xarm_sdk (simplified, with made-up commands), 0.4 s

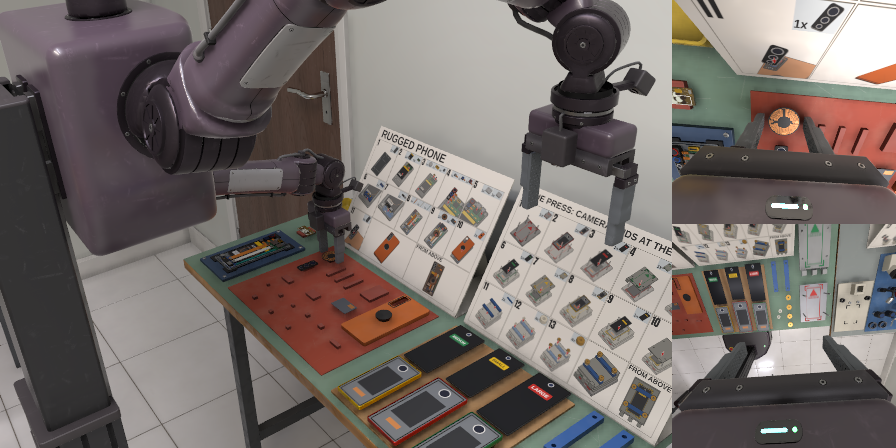R 426 -447 453, 0 0 -100, 0 -100 0, 110. L 557 291 21, 0 0 -100, 1 -100 0, 56. Base. Camera -194 -896 838, 48 74 -47, 82 -57 -6
right.set_servo_cartesian([425.7, -446.6, 452.6, -179.9, 0.1, 0.0])
right.set_gripper_position(850)
left.set_servo_cartesian([556.9, 290.7, 21.2, -179.9, 0.0, 0.4])
left.set_gripper_position(431)
base.move(0.0, 0.0, 0.0)

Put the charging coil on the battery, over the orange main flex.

right.set_servo_cartesian([425.6, -446.5, 452.6, -179.9, 0.2, 0.0])
left.set_servo_cartesian([556.0, 290.2, 20.5, -180.4, 0.0, 0.4])
left.set_gripper_position(315)
base.move(0.0, 0.2, 0.0)
